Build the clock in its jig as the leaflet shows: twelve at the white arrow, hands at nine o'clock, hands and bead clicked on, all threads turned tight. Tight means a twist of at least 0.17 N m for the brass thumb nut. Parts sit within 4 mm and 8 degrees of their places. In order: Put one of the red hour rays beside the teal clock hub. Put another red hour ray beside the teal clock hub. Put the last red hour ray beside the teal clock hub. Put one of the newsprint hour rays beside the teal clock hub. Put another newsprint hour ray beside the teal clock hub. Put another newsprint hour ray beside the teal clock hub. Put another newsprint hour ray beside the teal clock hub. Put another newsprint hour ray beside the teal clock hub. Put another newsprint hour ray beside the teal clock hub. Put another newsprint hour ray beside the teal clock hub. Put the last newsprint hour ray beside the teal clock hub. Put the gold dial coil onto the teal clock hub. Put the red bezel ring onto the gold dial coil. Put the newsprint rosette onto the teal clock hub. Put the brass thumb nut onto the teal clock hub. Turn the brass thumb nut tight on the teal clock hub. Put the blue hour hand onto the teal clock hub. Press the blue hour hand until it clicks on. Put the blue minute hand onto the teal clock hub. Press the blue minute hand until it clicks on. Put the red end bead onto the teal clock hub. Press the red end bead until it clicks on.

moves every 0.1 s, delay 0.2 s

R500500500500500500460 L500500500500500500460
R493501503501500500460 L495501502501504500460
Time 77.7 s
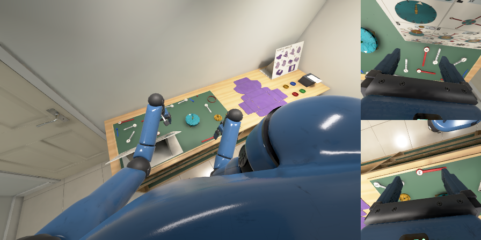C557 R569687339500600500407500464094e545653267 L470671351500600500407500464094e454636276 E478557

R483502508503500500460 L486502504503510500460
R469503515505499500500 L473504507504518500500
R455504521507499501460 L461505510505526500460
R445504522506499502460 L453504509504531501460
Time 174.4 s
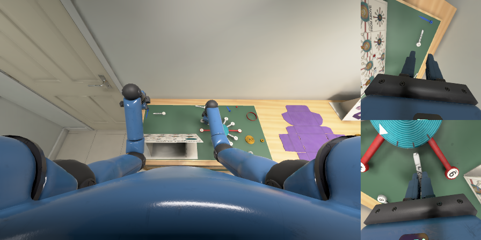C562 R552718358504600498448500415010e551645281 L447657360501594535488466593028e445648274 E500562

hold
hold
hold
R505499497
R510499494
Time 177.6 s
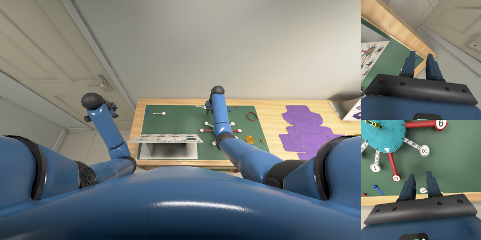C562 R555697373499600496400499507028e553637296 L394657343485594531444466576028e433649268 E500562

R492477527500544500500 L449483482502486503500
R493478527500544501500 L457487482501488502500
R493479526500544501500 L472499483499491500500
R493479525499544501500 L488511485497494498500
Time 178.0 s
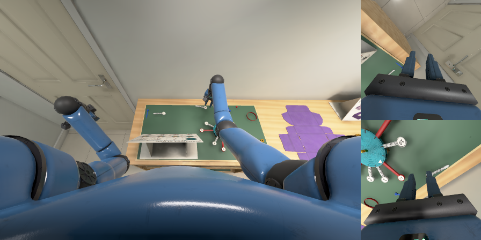C562 R553688384497600497421500561028e553630305 L373651337477592530432462563028e427647270 E500562

R493479525499545502500 L497516490497497498500
R494479525500544502500 L500515496
R494481522500541502500 L501510499
R494483519500536502500
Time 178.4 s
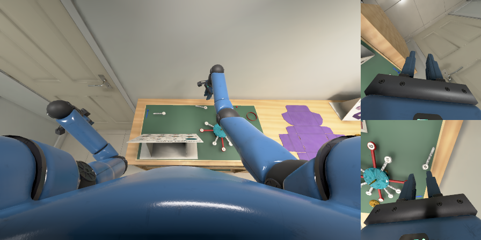C562 R550679395493600499476500597028e553620315 L368655331477594526427466559028e424647269 E500562

R495487514500527502500
R497491509500518502500
R499495504500510501500
hold
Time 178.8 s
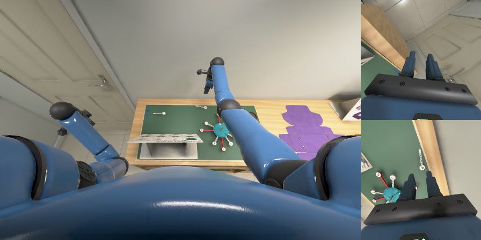C562 R547672403491600502524500597028e552611321 L368657331477594526427466559028e426648267 E500562

R500499500
L500500499500500499500
hold
L500500500500500500500
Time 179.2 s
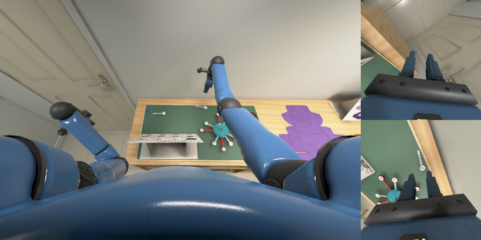C562 R547672404490599503529500596028e552610322 L368657331477594526427466559028e425648268 E500562

hold
R500502500 L500502500
R500508500e500507500 L500507500e500508500
R500514500e500515500 L500513500e499515501
R500519500e500520500 L500519500e500520500
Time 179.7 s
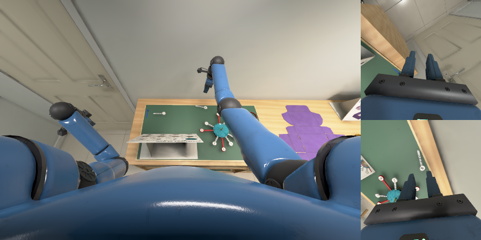C562 R547672404490599503529500596028e552610322 L368658331477594526427466559028e426648267 E500562

R500523500e500520500 L500523500e501521498
R500525500e500520500 L500525500e502521498
R500522500e500520500 L500522500e501520499
R501519500e500520500 L501520499e500520500
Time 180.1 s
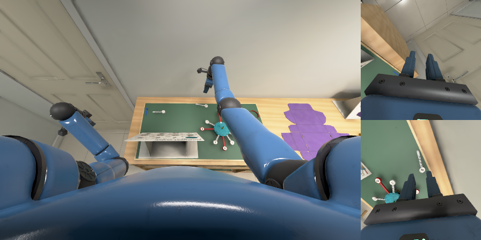C562 R547673404490600503529500596028e552610322 L368658331477594526427466559028e426648267 E500562

R501519499e500520500 L501519499e500520500
R500518499e500520500 L500518500e500520500
R500518500e500519500 L500519500e500519500
R500520500e500519500 L500520500e500520500
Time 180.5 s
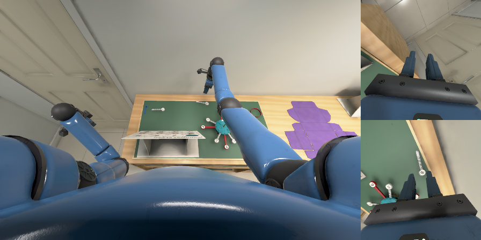C562 R547673404490600503529500596028e552610322 L368659331477594526426466559028e426648267 E500562

R500520500e500520500 L500519500e500520500
R500518500e500520500 L500518500e499520501
R500518500e500520500 L500518499e499520500
R500519500e500520500 L500520499e500520500
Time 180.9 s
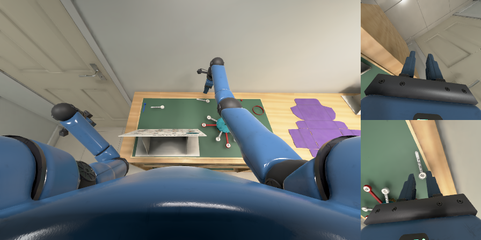C562 R547674404490599503529500596028e552610322 L368659331477594526427466559028e426648267 E500562

R500520500e500520500 L500520500e500520500
R500518500e500520500 L500518500e499520501
R500513500e500521500 L500513500e497519503
R500507500e500514500 L500507500e498512502
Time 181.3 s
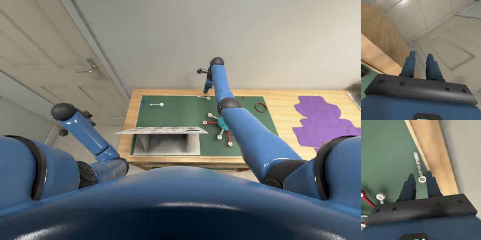C562 R547673404490599503529500596028e552610322 L368659331477594526427466559028e426648267 E500562

R500503499
hold
hold
L500501499
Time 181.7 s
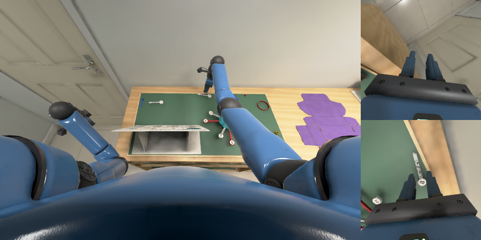C562 R547671404490599503529500596028e552610322 L368657331477594526427466559028e425648268 E500562

hold
R500504499500499499500
R500511497499497498500
R500519496499496497500
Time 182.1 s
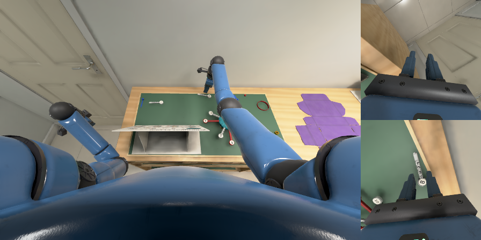C562 R547672404491600503529500596028e552610322 L368657331477594526427466559028e425648268 E500562

R501523498500497497500
R500523498500498498500
R500519499500499499500
R500513500
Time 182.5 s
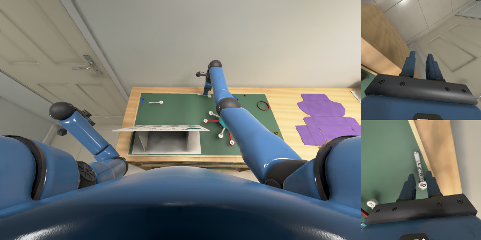C562 R547679403494600501525500597028e551610323 L368657331477594526427466559028e425648268 E500562

R500505500
hold
hold
R500500500
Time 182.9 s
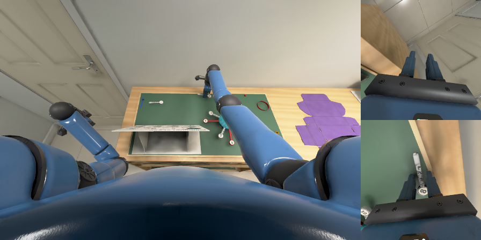C562 R547685402495600501524500597028e551607324 L368657331477594526427466559028e425648267 E500562

hold
hold
R500500500500500500472
hold
